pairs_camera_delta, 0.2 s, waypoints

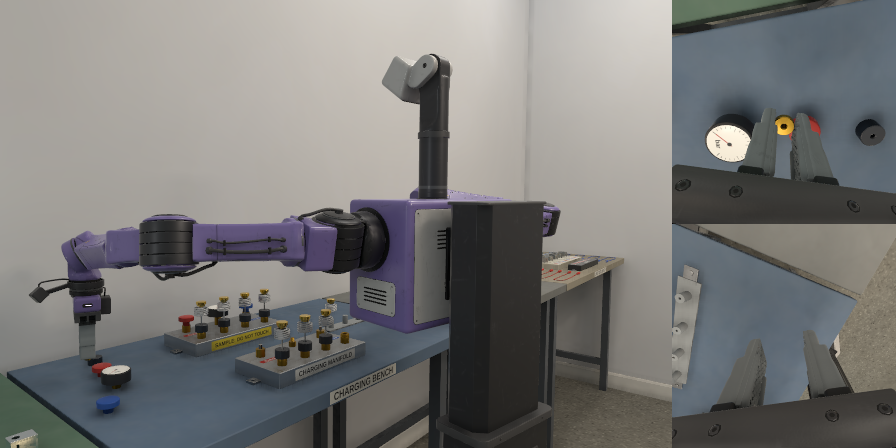R 273 127 1535, 0 100 6, 99 1 -16, 38. L -525 268 1051, -1 100 6, -49 -6 87, 18. Base. Camera 405, 0 -100 -6

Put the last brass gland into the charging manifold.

R: position x=+0 y=+0 z=+0 | L: position x=+60 y=-22 z=+26 rotation rx=-0.1 ry=+0.1 rz=-0.5 grip=-18 | base forward=+0 left=+0 turn_left=+0.0
